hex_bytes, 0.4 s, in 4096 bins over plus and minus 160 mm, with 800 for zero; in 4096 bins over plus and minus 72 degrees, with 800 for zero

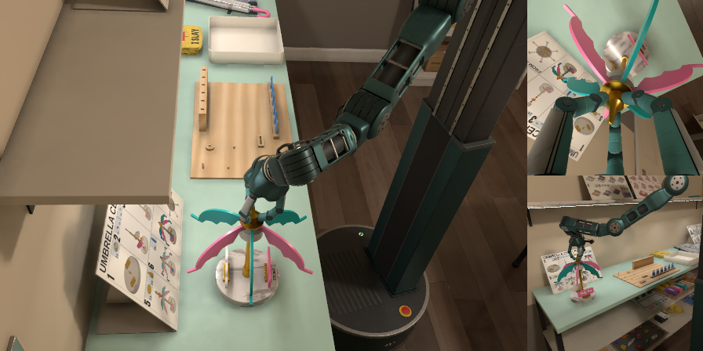R 42 904 741, -21 98 -3, 38 6 -92, 22, tips 0 -20 152, 17 10 152, -17 10 152. Base. Camera 1183, 5 72 69, 100 -7 0

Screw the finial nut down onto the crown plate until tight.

8017FB80180B801813F2B8007BA81A8568318277AA82A82C800800800
